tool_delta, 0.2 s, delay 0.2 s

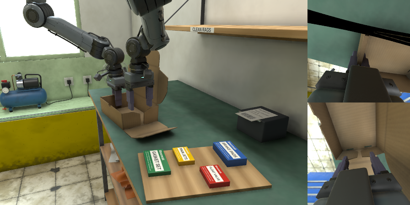R -54 291 825, -1 100 0, 85 1 53, 66. L -170 347 1017, 1 100 0, 52 0 -85, 13. Base. Camera 378, 0 32 95, 100 1 0

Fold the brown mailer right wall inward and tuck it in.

R471482483506507537471 L500499504500500500487 B500500500
